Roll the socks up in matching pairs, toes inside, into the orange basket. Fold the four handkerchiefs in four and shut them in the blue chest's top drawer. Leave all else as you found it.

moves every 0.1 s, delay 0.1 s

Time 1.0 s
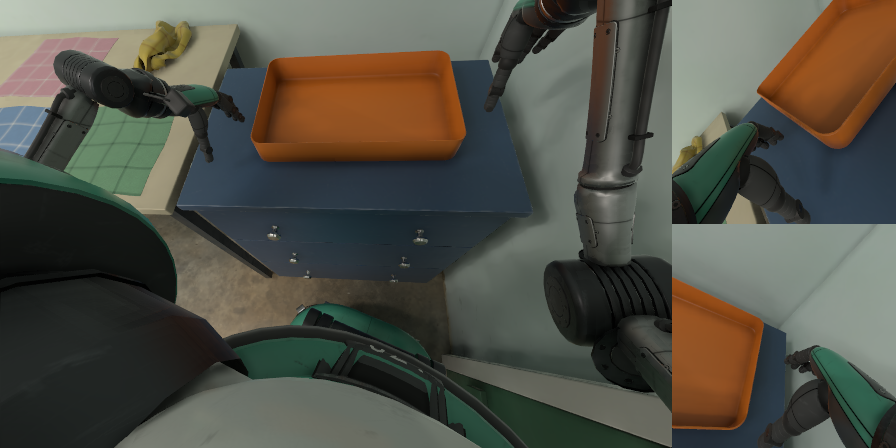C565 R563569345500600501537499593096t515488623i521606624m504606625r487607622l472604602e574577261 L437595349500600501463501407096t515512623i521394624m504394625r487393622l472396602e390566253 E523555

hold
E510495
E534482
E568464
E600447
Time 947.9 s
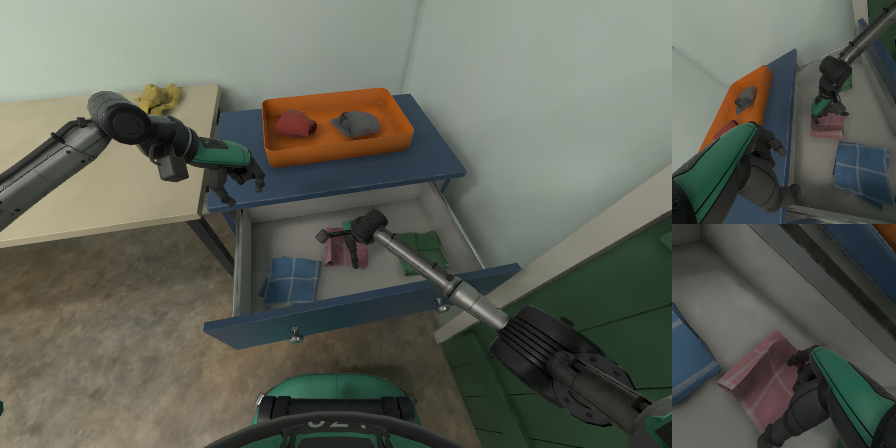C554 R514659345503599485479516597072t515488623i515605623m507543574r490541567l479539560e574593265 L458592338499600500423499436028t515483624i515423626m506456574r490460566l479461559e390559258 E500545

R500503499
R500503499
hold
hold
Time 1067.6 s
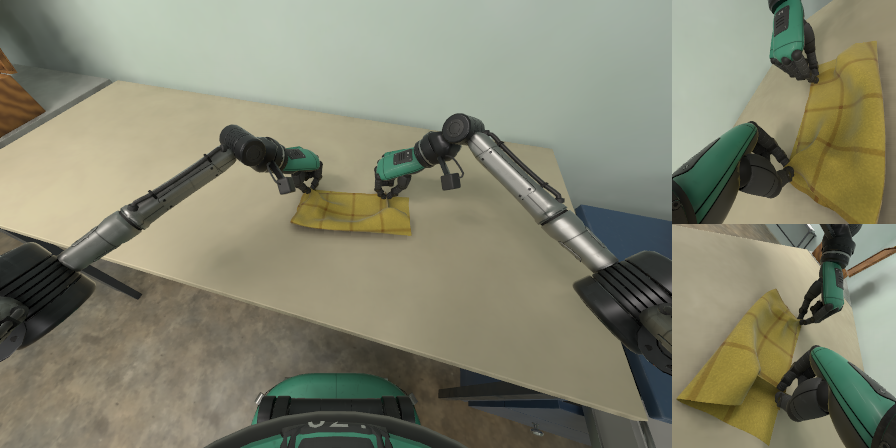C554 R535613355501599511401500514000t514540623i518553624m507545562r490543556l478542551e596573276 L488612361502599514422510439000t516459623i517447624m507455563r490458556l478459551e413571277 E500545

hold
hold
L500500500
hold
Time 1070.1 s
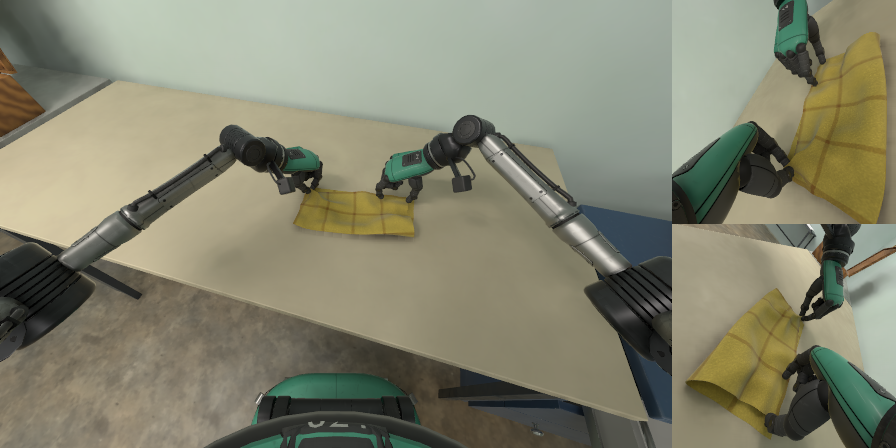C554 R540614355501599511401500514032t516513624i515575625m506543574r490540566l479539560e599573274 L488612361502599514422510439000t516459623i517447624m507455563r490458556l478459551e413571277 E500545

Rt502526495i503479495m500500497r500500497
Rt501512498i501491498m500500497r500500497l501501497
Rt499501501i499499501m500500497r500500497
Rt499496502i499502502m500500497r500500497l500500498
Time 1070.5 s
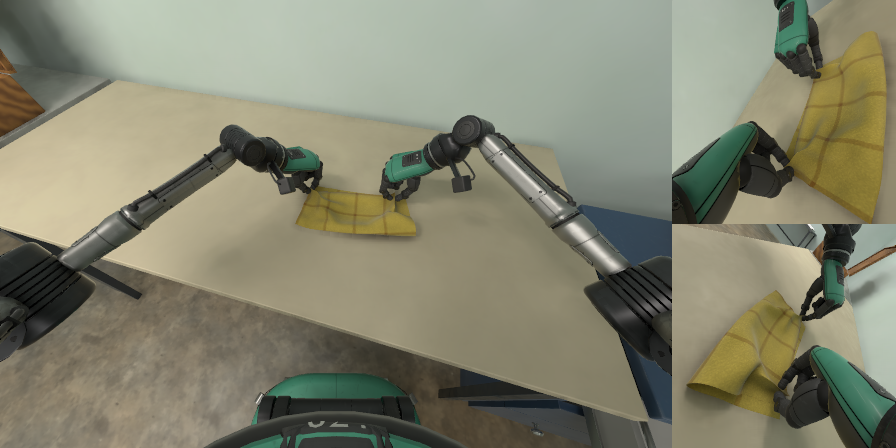C554 R540614354502599511401500514000t517538621i517557622m506544569r490540562l479539556e599573274 L488612360502599514422510439000t516458623i517447624m507455563r490458556l478459551e413571277 E500545

Rt499496502i499502502m500500497r500500497l500500498
Rm500500497l500500498
Rt499497501i499502501m500501498r500501499l500501499
Rm500500501r500502500l500501500
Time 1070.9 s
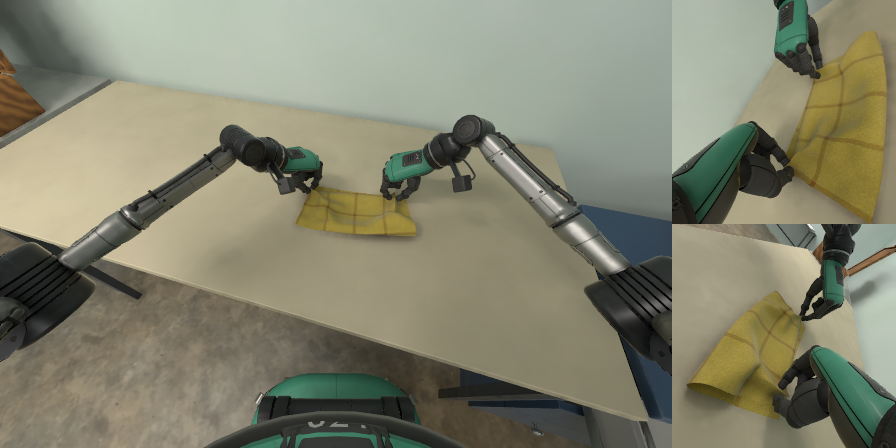C554 R540614355501599511401500514001t516535623i516558624m506544566r490540559l479540553e599573274 L488612361502599514422510439000t516459623i517447624m507455563r490458556l478459551e413571277 E500545

Rt500497501m500500503r500501502l500500502
Ri500503501m500500502 Lt501485494i502514494
Rt500494501i499506501m500500502 Lt500494497i501505497m500500502r500501502l500501501
R500500500t500489501i499512501m500499504r499501503l500500502 Lt499509501i499492501m500501504r500501504l500501503
R500499500t500487501i499514501m500498504r499500504 Lt499517502i498484502m499500507r500501506l500501505
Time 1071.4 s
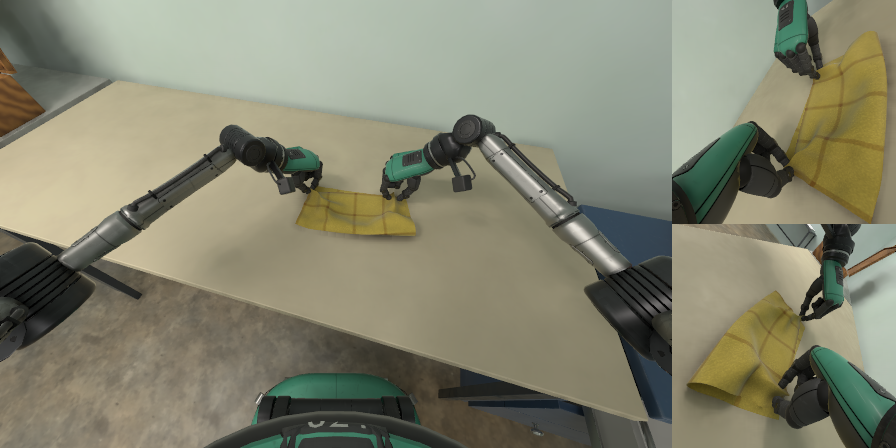C554 R540613355501599511401500514005t515532623i516560624m506544568r490541560l478540555e599573274 L488612361502599514422510439000t516459623i517447624m507455563r490458557l478459551e413571277 E500545

Rt500489501i500511501m500499504r500501503l500500502 Lt499518502i498484502m499501505r500501504l501501504
R500498500t500491501i500508501r500500502l500500502 L500499500t500510501i499491501m500500503
Rt500494500i500503500m500501502 Lm500500502r500500502l500500502
R500498500t500497500i499500500r500499501 Lm500500502r500500502l500500502
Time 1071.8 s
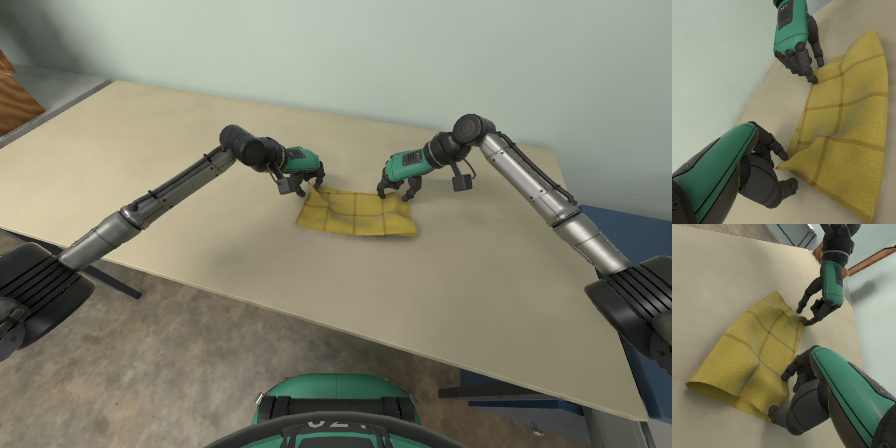C554 R540613354502599511401500514024t515519624i515575626m506542573r490542564l478540558e599573274 L488612360502599514422510439017t515476624i515430626m506456570r490459562l479460556e413571277 E500545

R501496500i500500499m500501501r500499501l501500501 L500498500t500501500i500499500m500500502r500500502
R501492500t500501500 L498493500t500505500i500496500m500500502r500500502l500500502
R501488499i500501500 L497489500i500496500m500500502
R501487499l500499501 L497487501t500503500m500500502l501500501
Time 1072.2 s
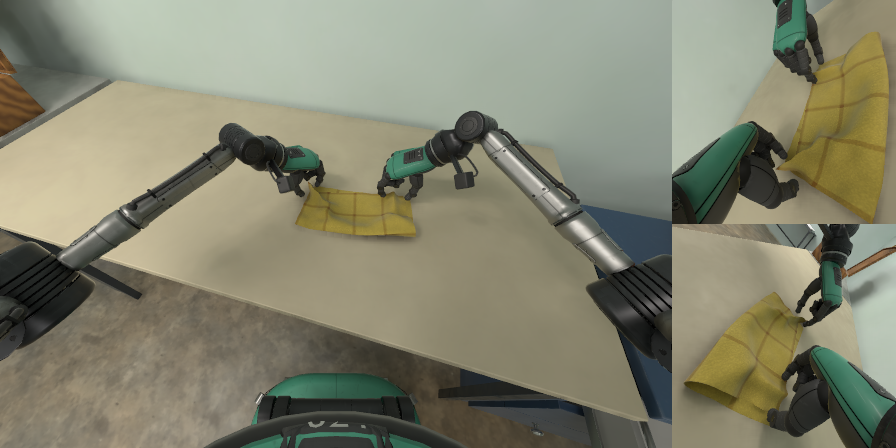C554 R540611355502599511401500514028t515516624i515576625m506543574r490541566l479540559e599572274 L488610361502599514422510439020t515478624i515428626m506456572r490459565l478460558e413571277 E500545

R503487499499501500500t500496500i500504500 L496488500499501500500t500502500i500498500
R508488498497501500500t500492500i500508500 L493488497497505501500t500507500i500493500
R513488497496501499500i500507500 L491489495495509503500t500510500i500490500
R515488497496501498500 L490489494495511504500
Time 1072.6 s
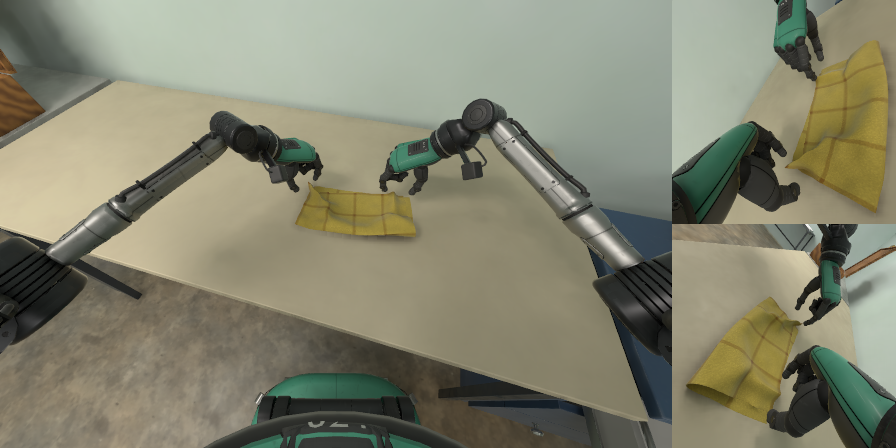C554 R542606354502600509401500515033t515513624i515581625m506543574r490540566l478539560e601571275 L486605360502599512420508441027t515483624i515424626m506456574r490459565l479460559e411569278 E500545

R514488496496501498500 L491489494494511503500
R514488496496501499500 L490489494494511503500
R514488496496501499500 L490489493494511503500
R514488497496502498500 L490489493494510504500
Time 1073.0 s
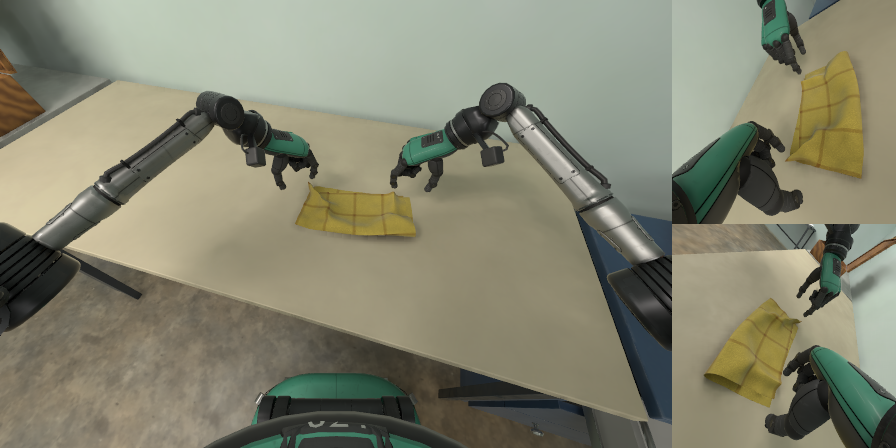C554 R548601352504600503401504517039t515509624i515584625m506543574r490540566l478539560e603568275 L482601357498600504411500454039t515490624i515416626m506456574r490459565l479460559e411565280 E500545

R512490497496501498500 L492490494495509503500
R508494498 L496495497497506502500
L499498499
hold
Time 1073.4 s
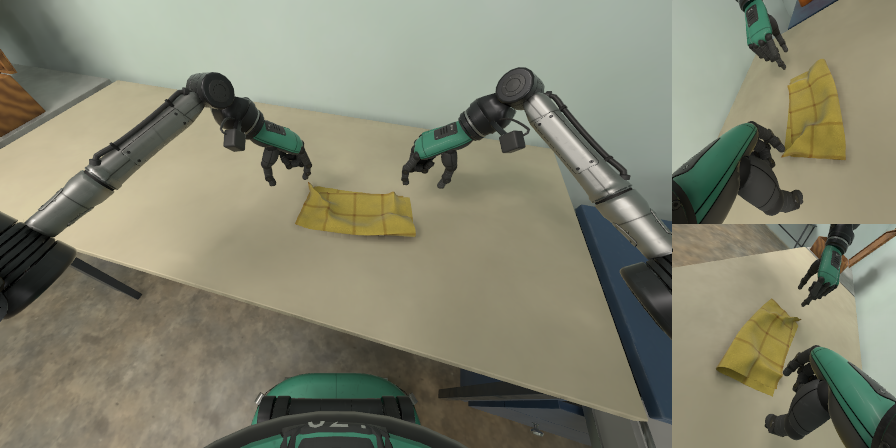C554 R553597351506600499402506518039t515509624i515584625m506543574r490540566l478539560e605566275 L478597355494600498406494466039t515490624i515416626m506456574r490459565l479460559e411562282 E500545

hold
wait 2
R499499499
hold
hold
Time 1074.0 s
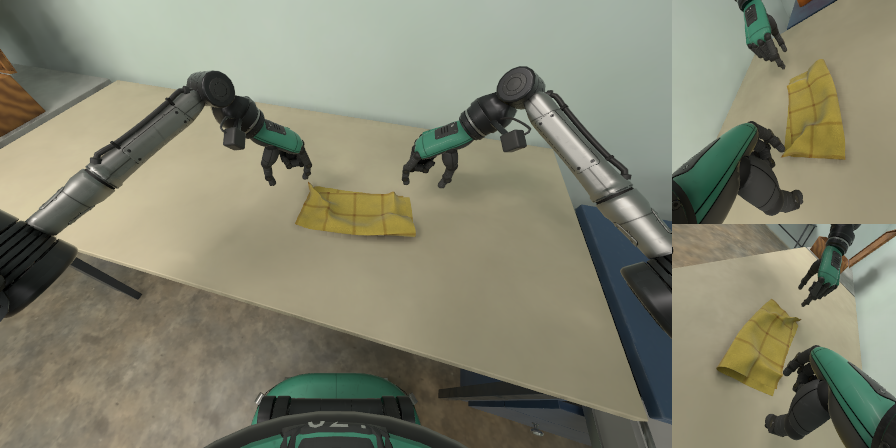C554 R553597351506600499402506518039t515509624i515584625m506543574r490540566l478539560e605565275 L478597355494600498406493466039t515490624i515416626m506456574r490459565l479460559e412562282 E500545

R503501500501500499500 L503501502500501501500t500501500i500499500
R505503500t500494500i500506500 L506503504501502502500t500507500i500493500
R506503501501499498500t500489500i500511500 L507503505501502503500t500512500i500488500
R506503501502499498500t500484500i500515500 L507502505501502503500t500516500i500485499
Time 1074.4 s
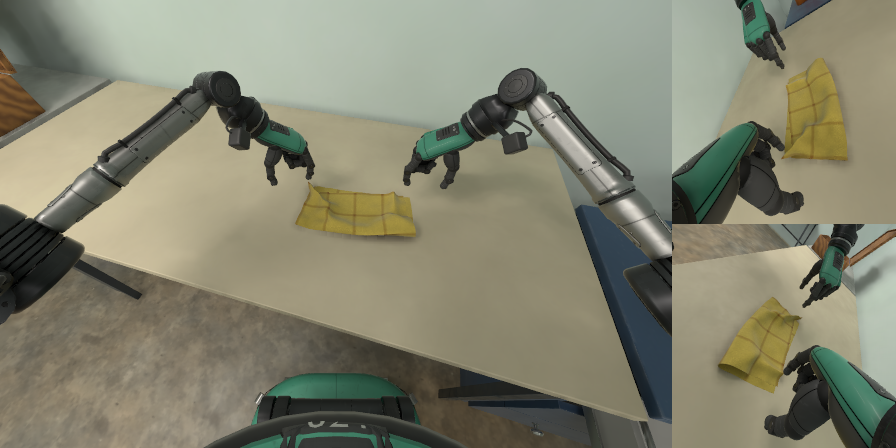C554 R554598351507600499402507518042t515508624i515586625m506543574r490540566l478539560e605565275 L479598356492600498406492467042t515493625i515413626m506456574r490459565l479460559e413562283 E500545

R505503500t500484498i500515498 L507502505501502502500t500515499i500486498
R505504500502499499500 L507503504502502502500
R506503501502499498500 L507502504502502502500
R506503501502499498500 L507502505501502503500
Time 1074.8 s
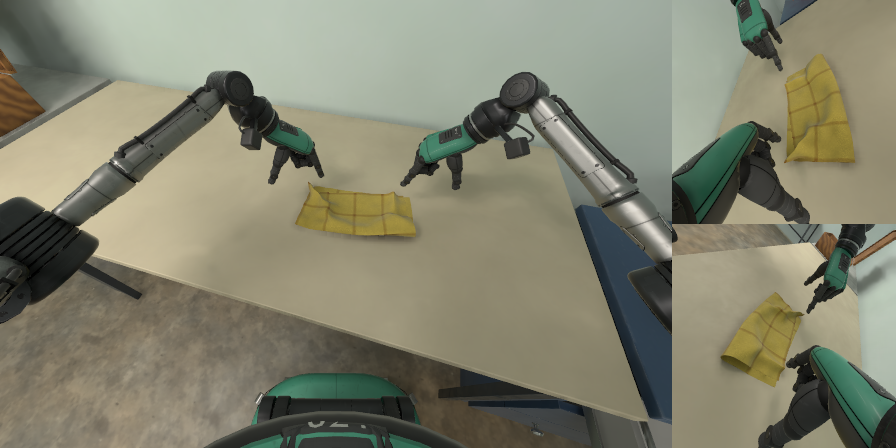C554 R557599351510600502402509516069t515489623i515602625m506543574r490540566l478539560e606566274 L483600358488599501405489470070t515511623i515395624m506456574r490459565l479460559e417561286 E500545

R506503500502499498500 L508502505501503503500
R506504500 L507503505
R503506500 L504506502501501501500
R501507500 L501509501
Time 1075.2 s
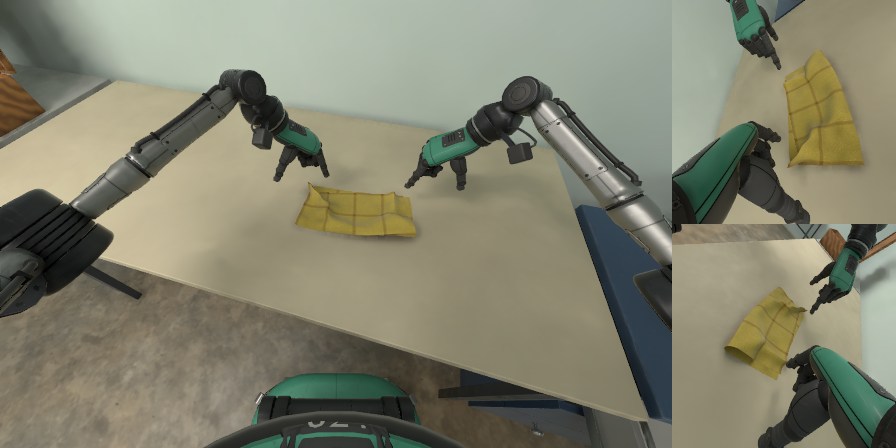C554 R559601352512599505402511515070t515488623i515602625m506543574r490540566l478539560e607565273 L485601360485599502405486473071t515512623i515394624m506456574r490459565l479460559e421561288 E500545

R499508500 L500511500
R500509500 L500512499
R500509499 L500512499
R500508499 L500510500
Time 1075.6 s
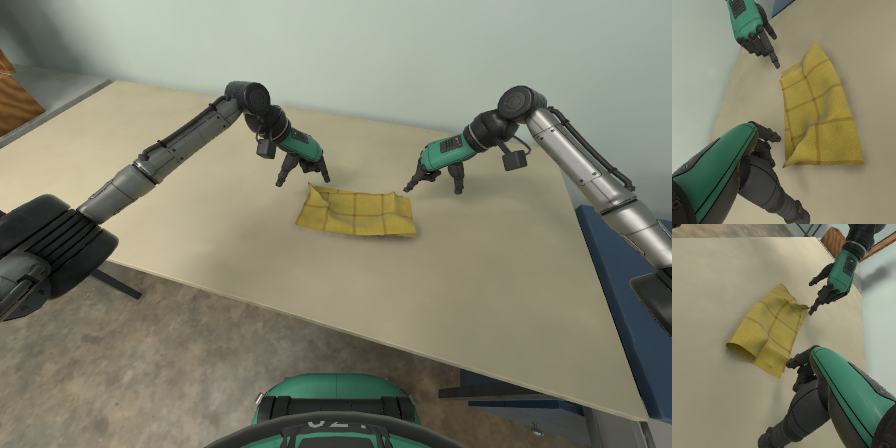C554 R559605352512599505402511515070t515488623i515602625m506543574r490540566l478539560e607567272 L486606360485599502405486473071t515512623i515394624m506456574r490459565l479460559e421562288 E500545

R500505500 L500506500
R500502500
hold
hold
hold
